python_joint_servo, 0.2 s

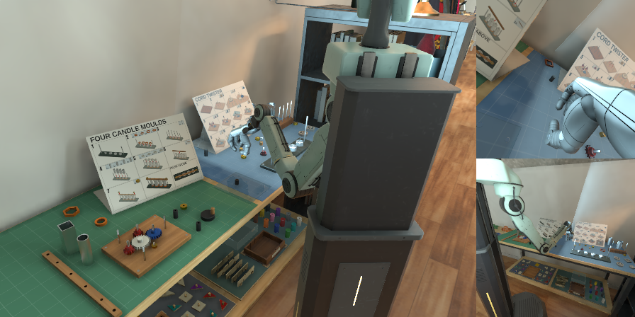R joints -20 25 101 12 -90 -16, 633 271 76, 0 0 -100, 76 65 0, 13, tips 22 34 129, 23 79 131, 8 52 89, -13 48 80. Torso joints 631. Base. Camera -801 357 821, 88 -5 -47, -4 -100 3
arm.servo_j([-0.357, 0.431, 1.756, 0.209, -1.575, -0.280])
arm.gripper.move(0.013)
arm.move_thumb(0.022, 0.034, 0.129)
arm.move_index(0.023, 0.079, 0.131)
arm.move_middle(0.008, 0.052, 0.089)
arm.move_ring(-0.013, 0.048, 0.080)
torso.move(0.631)
base.move(0.000, 0.000, 0.000)

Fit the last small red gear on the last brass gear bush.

arm.servo_j([-0.292, 0.467, 1.694, 0.171, -1.539, -0.232])
arm.move_index(0.023, 0.080, 0.131)
